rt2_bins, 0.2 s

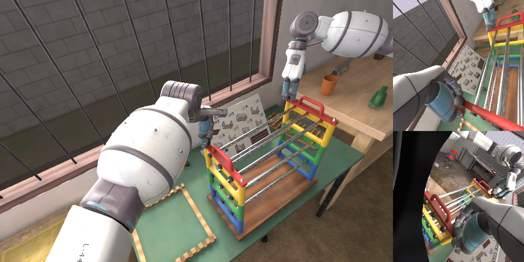R 662 -207 415, 3 -8 -100, -43 90 -9, 24, tips 22 32 153, 34 75 155, 9 78 154. L 661 215 418, -6 6 -100, -75 66 8, 25, tips 22 -34 153, 33 -79 155, 9 -79 154. Base. Camera 211 444 918, 68 -30 -67, -51 -85 -13

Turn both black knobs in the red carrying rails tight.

0 128 128 128 128 128 69 238 128 131 127 128 126 128 128 127 128 128 127 128 128 128 68 236 128 127 128 128 129 128 128 129 128 128 128 128
